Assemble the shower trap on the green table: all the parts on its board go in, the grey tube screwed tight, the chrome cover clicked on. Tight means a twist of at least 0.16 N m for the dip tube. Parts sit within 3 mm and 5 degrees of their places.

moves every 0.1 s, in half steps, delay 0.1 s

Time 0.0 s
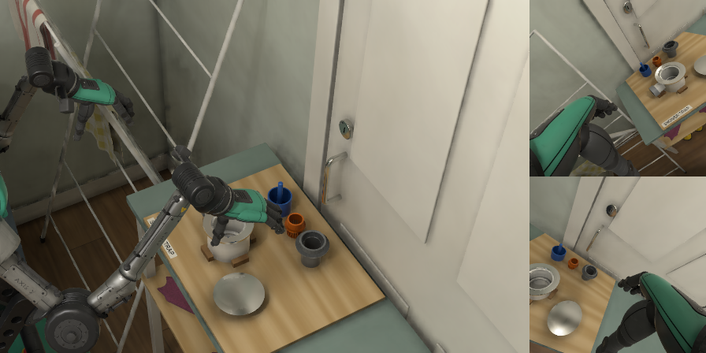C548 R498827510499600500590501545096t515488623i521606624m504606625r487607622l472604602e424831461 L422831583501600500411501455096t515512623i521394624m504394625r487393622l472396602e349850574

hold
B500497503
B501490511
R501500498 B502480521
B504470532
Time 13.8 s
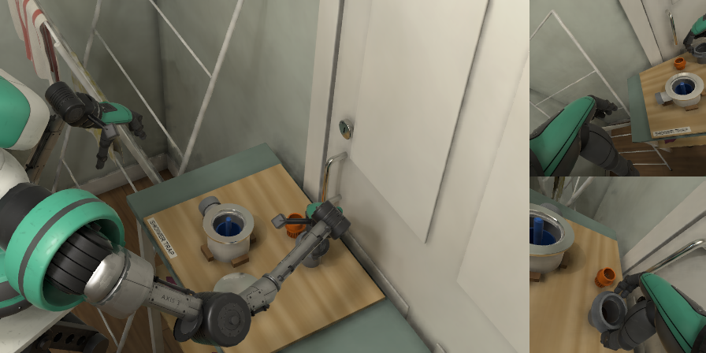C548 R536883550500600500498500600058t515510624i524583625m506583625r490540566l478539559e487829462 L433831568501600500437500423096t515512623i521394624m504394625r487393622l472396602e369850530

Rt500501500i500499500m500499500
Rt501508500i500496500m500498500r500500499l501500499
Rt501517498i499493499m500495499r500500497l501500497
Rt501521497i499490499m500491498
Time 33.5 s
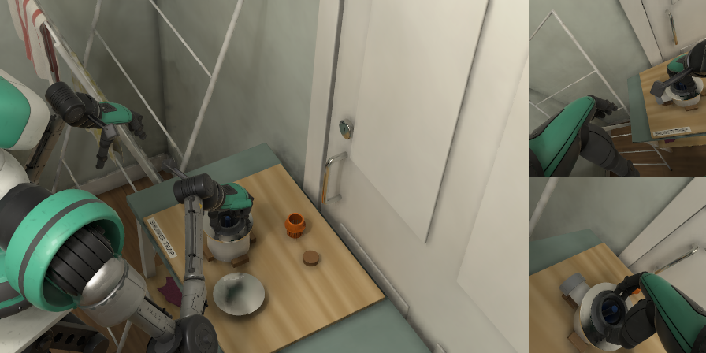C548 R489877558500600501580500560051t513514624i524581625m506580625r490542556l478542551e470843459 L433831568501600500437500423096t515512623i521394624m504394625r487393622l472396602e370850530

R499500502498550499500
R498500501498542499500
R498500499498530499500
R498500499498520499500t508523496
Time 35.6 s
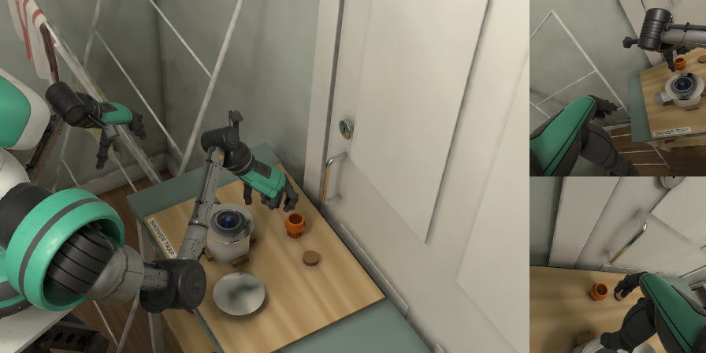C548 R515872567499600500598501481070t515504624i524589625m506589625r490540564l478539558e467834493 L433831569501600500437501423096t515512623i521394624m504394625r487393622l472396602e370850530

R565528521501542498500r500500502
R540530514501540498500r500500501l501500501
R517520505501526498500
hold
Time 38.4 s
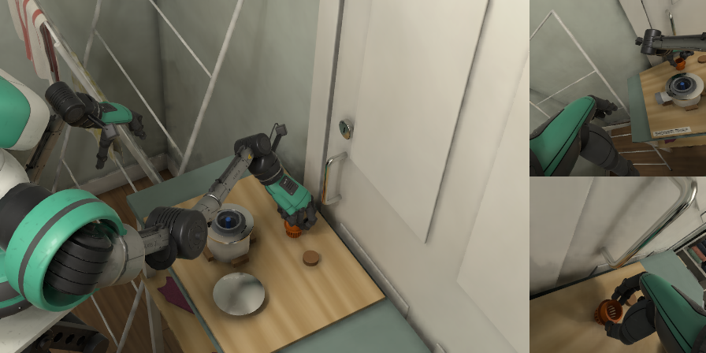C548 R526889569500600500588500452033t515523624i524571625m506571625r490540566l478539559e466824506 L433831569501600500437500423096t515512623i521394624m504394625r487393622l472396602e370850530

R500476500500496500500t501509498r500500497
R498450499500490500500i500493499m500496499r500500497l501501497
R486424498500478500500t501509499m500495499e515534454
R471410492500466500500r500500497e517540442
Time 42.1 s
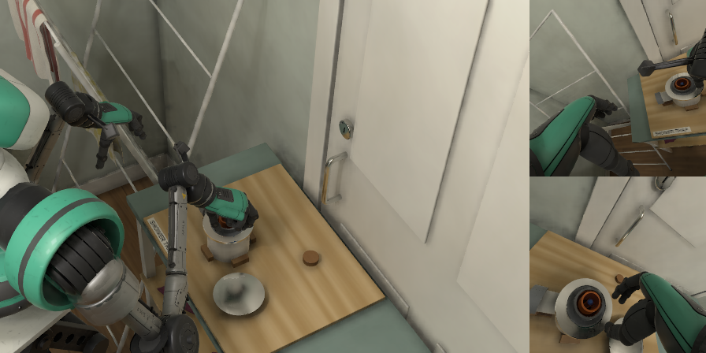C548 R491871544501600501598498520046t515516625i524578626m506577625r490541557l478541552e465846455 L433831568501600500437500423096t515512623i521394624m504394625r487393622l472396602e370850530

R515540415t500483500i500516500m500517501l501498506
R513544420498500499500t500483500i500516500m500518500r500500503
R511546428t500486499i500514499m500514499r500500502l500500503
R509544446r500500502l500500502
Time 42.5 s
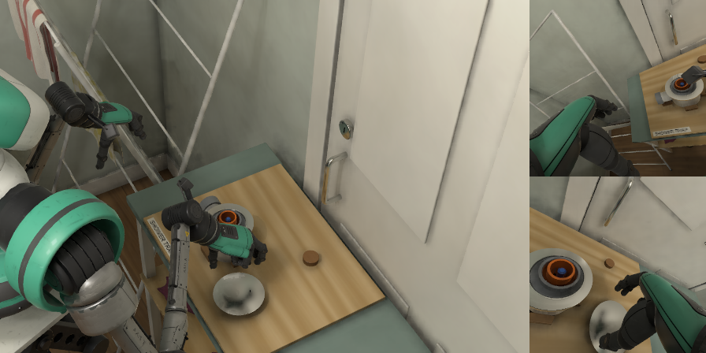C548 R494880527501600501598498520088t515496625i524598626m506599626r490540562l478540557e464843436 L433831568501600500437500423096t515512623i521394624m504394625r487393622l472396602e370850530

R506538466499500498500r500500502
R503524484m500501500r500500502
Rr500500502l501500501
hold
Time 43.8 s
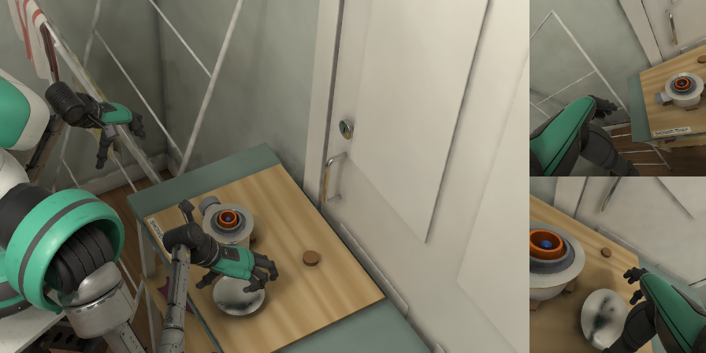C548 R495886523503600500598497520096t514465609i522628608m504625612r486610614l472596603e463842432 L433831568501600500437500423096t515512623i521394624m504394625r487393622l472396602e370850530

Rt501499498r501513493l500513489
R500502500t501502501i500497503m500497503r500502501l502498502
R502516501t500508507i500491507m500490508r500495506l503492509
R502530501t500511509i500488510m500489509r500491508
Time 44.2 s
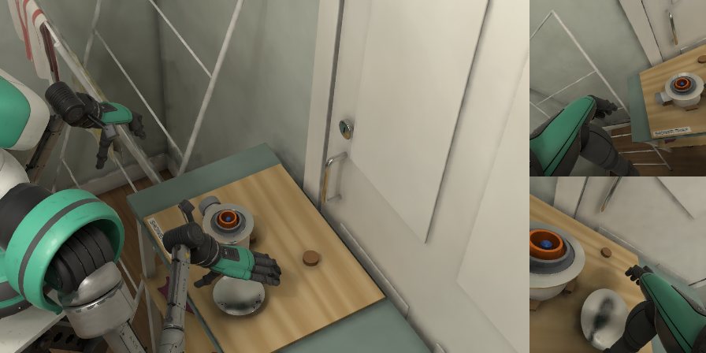C548 R495886523503600500598497520096t515465608i521628608m504628611r487627608l470621588e462842432 L433831568501600500437500423096t515512623i521394624m504394625r487393622l472396602e370850530

R502538501t500505505i500499501m500500499r500496503l501499501
R500538500t500503502i499499500m500501499r500497502l500499501
R500534500t500498499i500497502m500498502l500499501e500500500
R500528500t500501500i500496504m500496504
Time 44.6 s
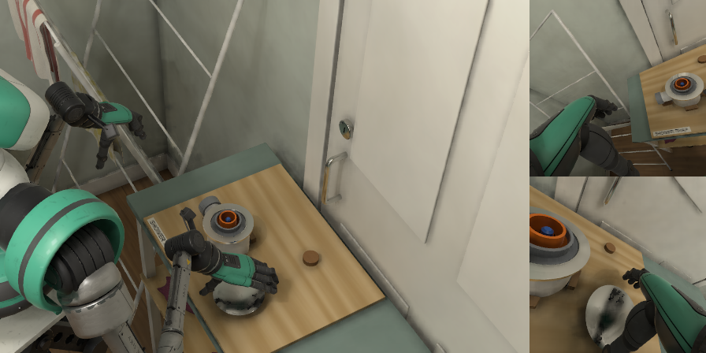C548 R495894523502600500598498520096t515473615i521622613m504623614r487620614l472617593e461843432 L433831568501600500437500423096t515512623i521394624m504394625r487393622l472396602e370850530

R501516498t500502501i500497503m500496503
R500506500t500501500i500499500m500499500
Rt500504502i500497501m500497501
R500498500t500500501i500499501m500499500
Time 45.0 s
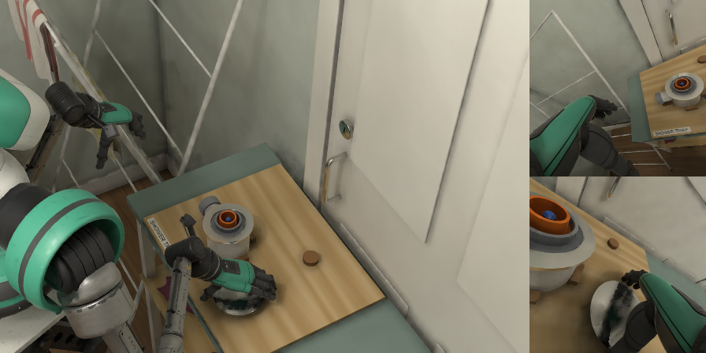C548 R495897523503600500598497520096t515475615i521618616m504618618r488619614l472615594e461843432 L433831568501600500437501423096t515512623i521394624m504394625r487393622l472396602e370850530

Rt500501501i500498502r500494504l500495504
Rt500502501i500497502m500497503r500495503
Rt500505502i500494503r500494503l500495504
Rt500505503i500495503m500496503r500495503l500495503
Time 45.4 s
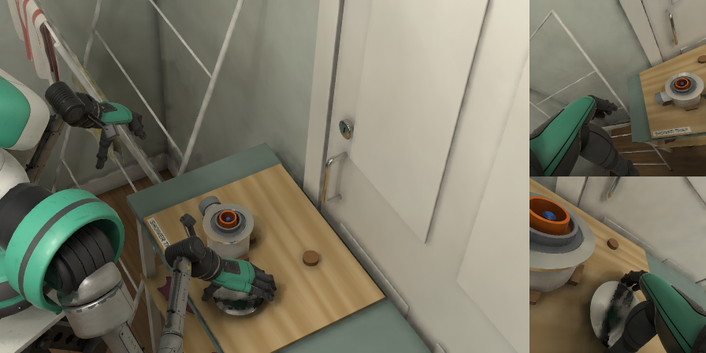C548 R495897523503600500598497520096t515478617i521614619m504616620r488614618l472610598e461842432 L433831568501600500437500423096t515512623i521394624m504394625r487393622l472396602e370850530

Rm500495503l500496503
Ri500497502m500495503r500496503l500496503
Rt500502501i500496503m500495503r500495502l500496503
Rt500504502i500495502m500495502r500494501l500495503
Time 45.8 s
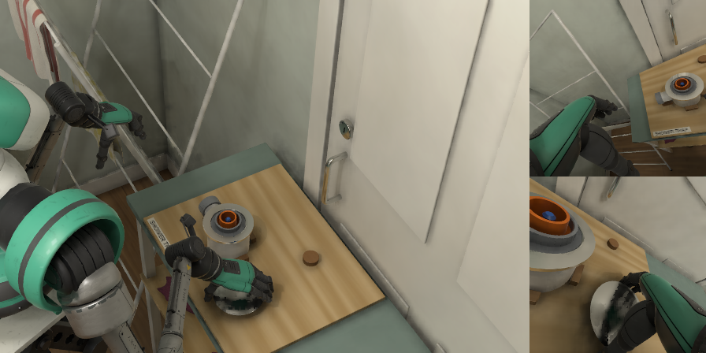C548 R495897523503600500598497520096t515482620i521610622m504610624r488608621l472605602e461842432 L433831568501600500437500423096t515512623i521394624m504394625r487393622l472396602e370850530

Rt500504503i500500499m500494502r500494500l500496502
Ri500502499m500495501r500495500
Rt500499499m500496500r500494500
Ri500502499m500495500r500499500l500502499
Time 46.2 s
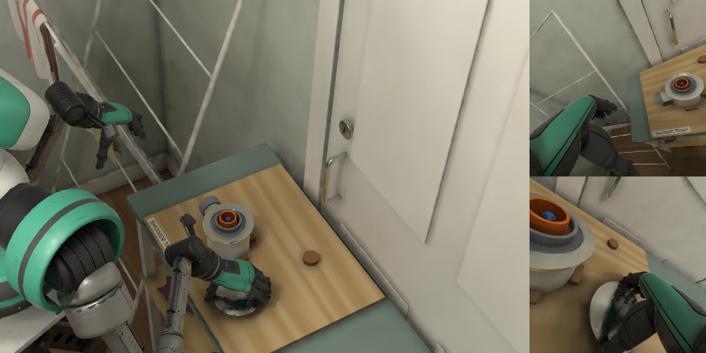C548 R495897523502600500598498520096t515482621i521611622m504604625r488602621l472601604e461842432 L433831568501600500437501423096t515512623i521394624m504394625r487393622l472396602e370850530

Rm500495500
Rm500495500
Rt500504501i500498501m499500500r500499501l500498501
Rt500506502i500497501m500501500
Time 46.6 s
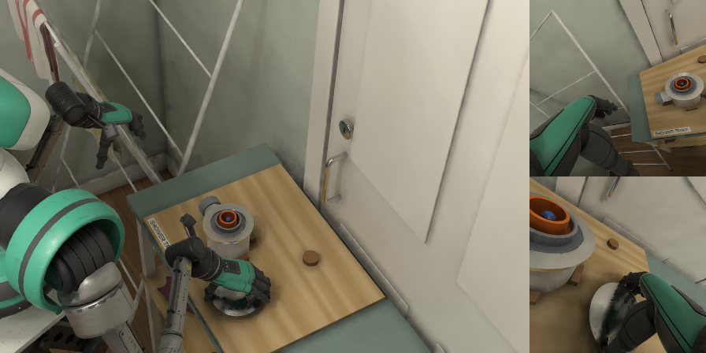C548 R495897523503600500598497520096t515482620i521611621m504600625r488602621l472602603e461842432 L433831568501600500437500423096t515512623i521394624m504394625r487393622l472396602e370850530

Rt500506502
Ri500498501m501498500
Rt499502501r500499500
R500496500
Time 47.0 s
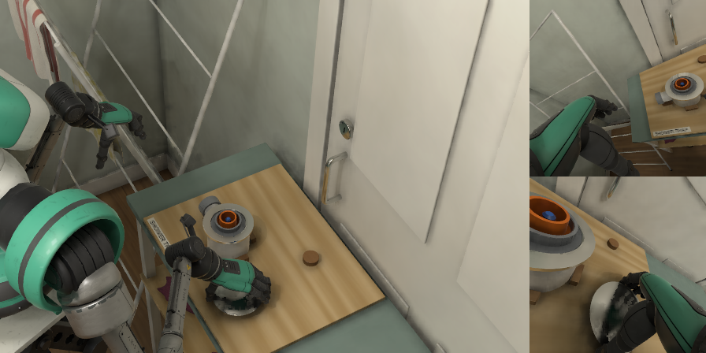C548 R495897523503600500598497520096t516485621i521609622m504602625r487602622l472601604e461842432 L433831568501600500437500423096t515512623i521394624m504394625r487393622l472396602e370850530

R500480500m500497501
R500458500
R499432502
R501414504
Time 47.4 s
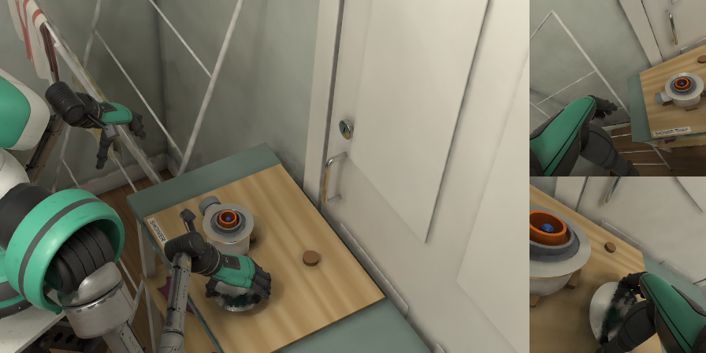C548 R495889523503600500598497520096t516485621i521608622m504602625r487602621l472601604e462842432 L433831568501600500437500423096t515512623i521394624m504394625r487393622l472396602e370850530

R497408516
R492412533e520506545
R489430559e518514574
R485450579e512518595
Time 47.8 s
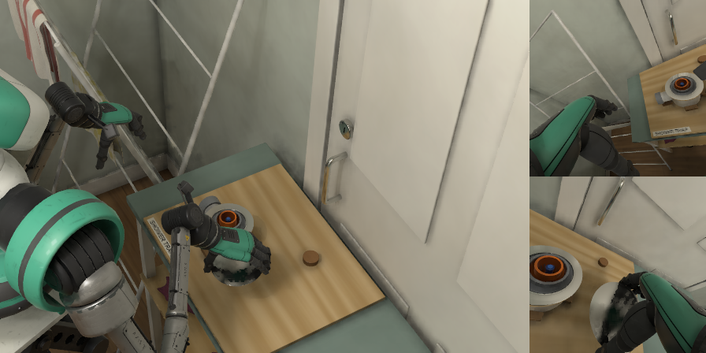C548 R494871529503600501598497520096t516485621i521608622m504602625r487602621l472601604e466843441 L433831568501600500437501423096t515512623i521394624m504394625r487393622l472396602e370850530

R482474591t498501500r500498501e501518602
R483488595e496512601
R483496595e493504596
R483498587e491498587
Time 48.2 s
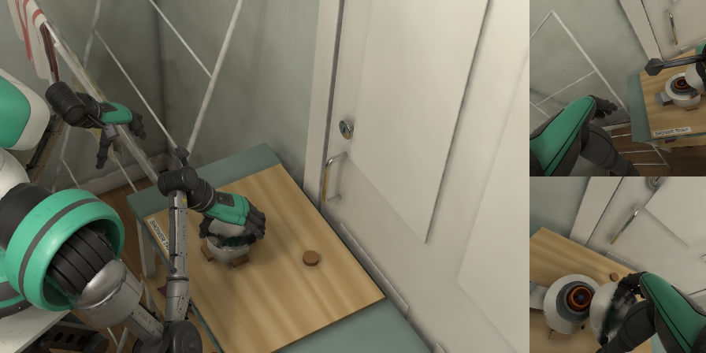C548 R490868549502600500598498520096t515484621i521608623m504602626r487602622l472601604e466846462 L433831569501600500437501423096t515512623i521394624m504394625r487393622l472396602e370850530

R486498569r501500500e491496566
R490498549502500501500e493496546
R495498526
R498500508
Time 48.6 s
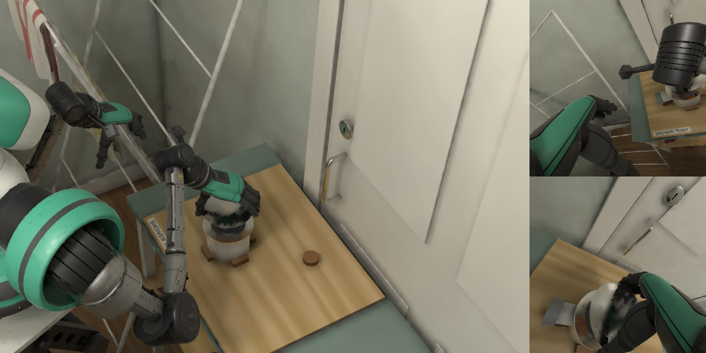C548 R488868560502600500598498520096t515484621i521608623m504602626r488603622l472601604e464845473 L433831569501600500437500423096t515512623i521394624m504394625r487393622l472396602e370850530

hold
hold
Rt500504501i500499500r499499500
R500504500t501505501i500498500m500496500
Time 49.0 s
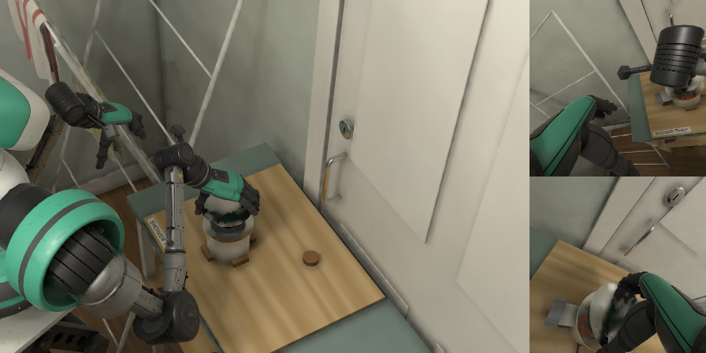C548 R488868560502600501598498520096t515484621i521608622m504602625r488603622l472601604e464845473 L433831568501600500437500423096t515512623i521394624m504394625r487393622l472396602e370850530

R502508501i500498501r499498500
R502510501i500498501
R502510501498500501500t498504501i500497501r500497501
R502512501
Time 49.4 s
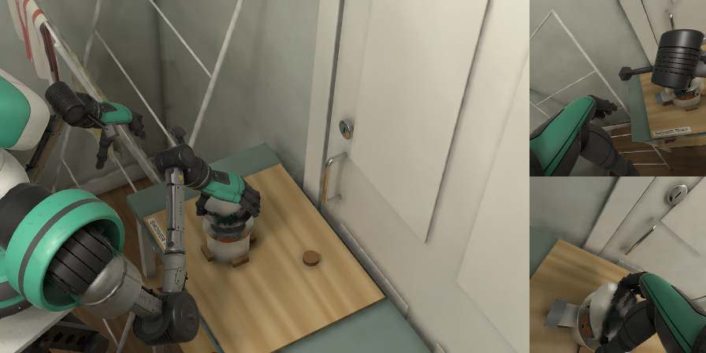C548 R489870560502600500598498520096t516486621i521607623m504602625r487602622l472601604e464845472 L433831568501600500437500423096t515512623i521394624m504394625r487393622l472396602e370850530

R501512502m501495501
R500512500
R500510500
R500510500
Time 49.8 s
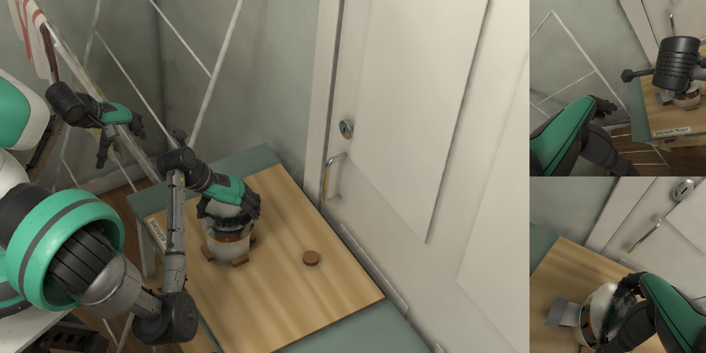C548 R489873560502600499598499520096t516485621i521607623m504601626r487602622l472601604e463845472 L433831569501600500437500423096t515512623i521394624m504394625r487393622l472396602e370850530

R500512500
R498512499t498503501r501499500
R500510500
R500510500
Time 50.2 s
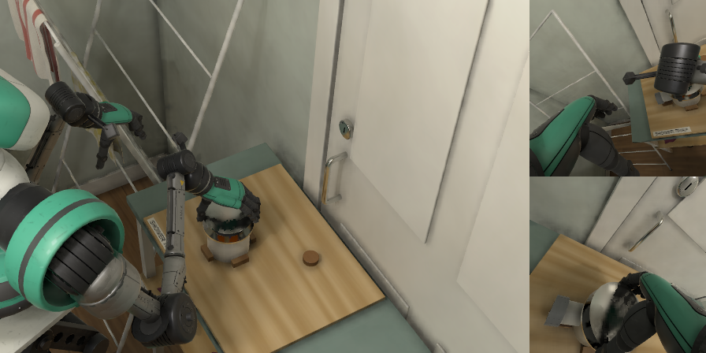C548 R489875560502600499598499520096t515485621i521607623m504601626r488602622l472601604e463846472 L433831569501600500437500423096t515512623i521394624m504394625r487393622l472396602e370850530

R500512500
R500512500
R500512500
R500512500
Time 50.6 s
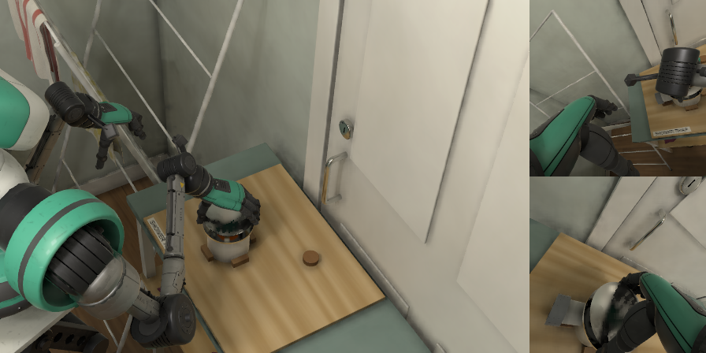C548 R489877560501600500598499520096t515485621i521607623m504601626r488602622l472601604e462846472 L432831568501600500437501423096t515512623i521394624m504394625r487393622l472396602e370850530

hold
hold
R501500498m500497500r500498500
R501496498
hold
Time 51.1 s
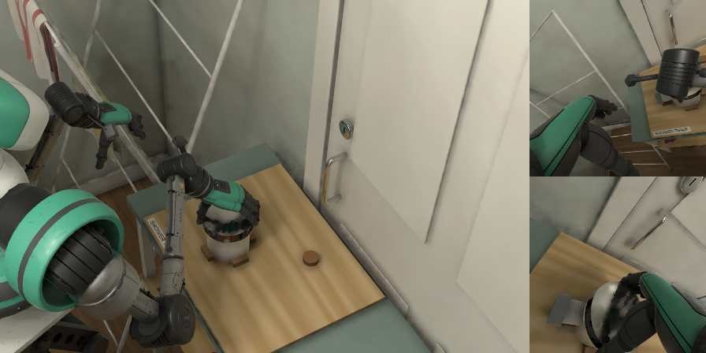C548 R489877560501600499598499520096t515485621i521607623m504601626r488602622l472601604e462846471 L433831568501600500437501423096t515512623i521394624m504394625r487393622l472396602e370850530

R500496500
Rt499504501i499497501r500497501
hold
Rt499503501i499498501m500498500r500498500
R502498501t500501500i500499500m500499500r500499500
R502500501t500499500i501500500m500501500r500501500
Rt500499499i500502499m500502500r500502500l500502499
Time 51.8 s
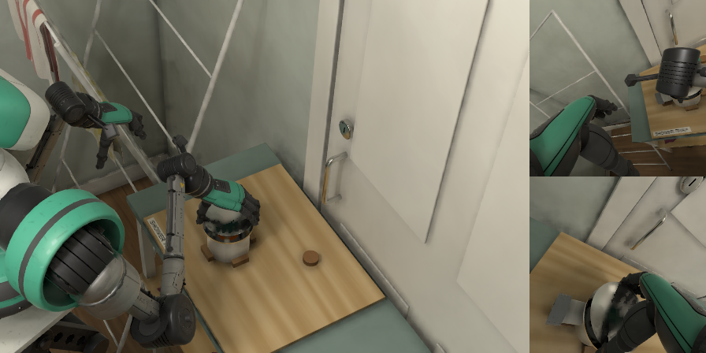C548 R489877560501600499598499520096t516484621i521607623m504601625r487601622l472601604e462846471 L433831569501600500437500423096t515512623i521394624m504394625r487393622l472396602e370850530

Rt500499499i500503498m500502500r500503500l500503498
Rt500499499i500503498m500503500r500503500l500504498
R498496499t499496497i500507496m500507498r500507498l500507496
R498476499t497494496i500508495m500514493r500511495l500509494
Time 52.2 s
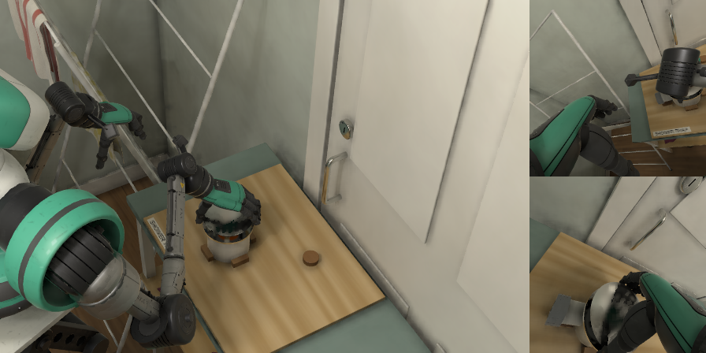C548 R489876560502600499598499520096t515480618i521613619m504607624r487608621l472607600e462846471 L433831569501600500437500423096t515512623i521394624m504394625r487393622l472396602e370850530

R499450498t499496498i500506497r500510495l501506496
R496422493i500502499r500508495l500505496e517488513
R490406485t501500500l500503497
R481400474m500501500
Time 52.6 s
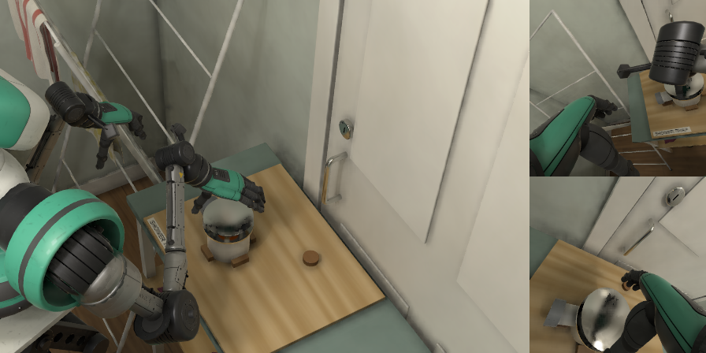C548 R488862559502600500598498520096t515477617i521617617m504617619r487617615l472613596e465844474 L433831569501600500437500423096t515512623i521394624m504394625r487393622l472396602e370850530

R470404466e467510521
R470420466e404532535
R476442468e380532540
R487468480e419516526
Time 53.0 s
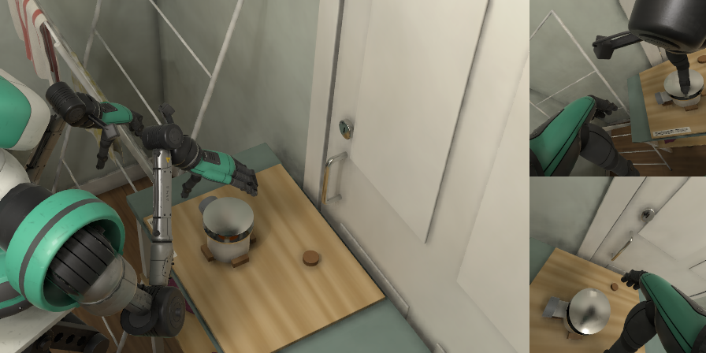C548 R483845552501600500598499520096t515477617i521617617m504617619r487618615l472614594e451848479 L433831568501600500437500423096t515512623i521394624m504394625r487393622l472396602e370850530

hold
hold
hold
hold
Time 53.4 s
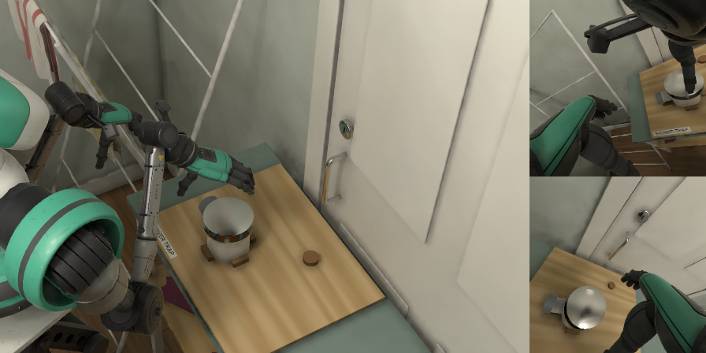C548 R482844551501600500598499520096t515477617i521617617m504617619r487618615l472614594e447849481 L433831568501600500437500423096t515512623i521394624m504394625r487393622l472396602e370850530

R498500499
hold
hold
hold
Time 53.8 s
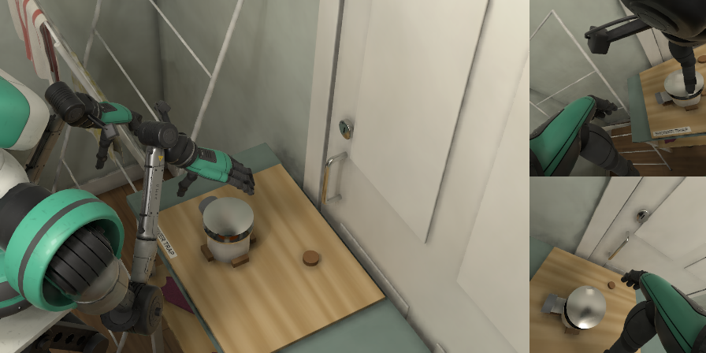C548 R482844551501600499598499520096t515477617i521617617m504617619r487618615l472614594e447849481 L433831569501600500437501423096t515512623i521394624m504394625r487393622l472396602e370850530

hold
hold
hold
hold
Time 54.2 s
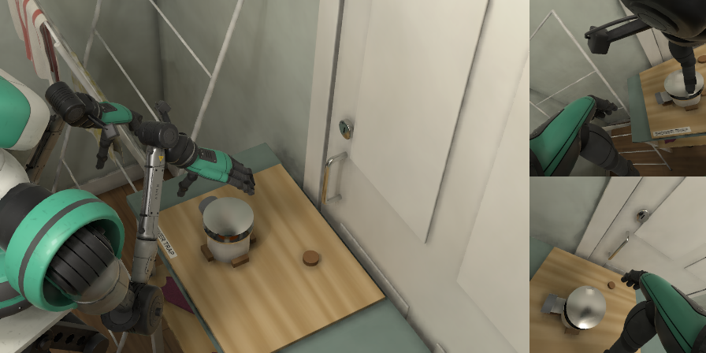C548 R482844551501600499598499520096t515477617i521617617m504617619r487618615l472614594e447849481 L433831568501600500437500423096t515512623i521394624m504394625r487393622l472396602e370850530

hold
hold
hold
hold
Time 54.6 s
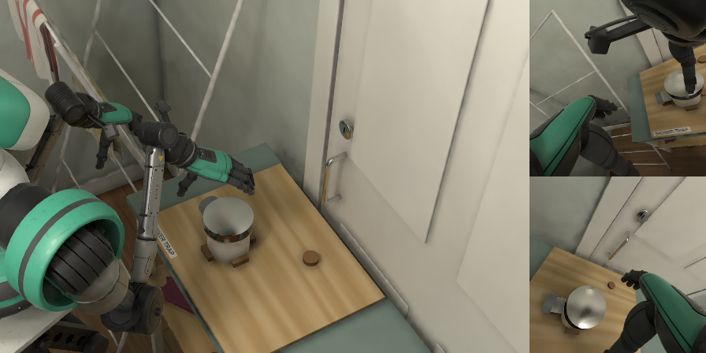C548 R482844551501600499598499520096t515477617i521617617m504617619r487618615l472614594e447849481 L433831569501600500437500423096t515512623i521394624m504394625r487393622l472396602e370850530

done
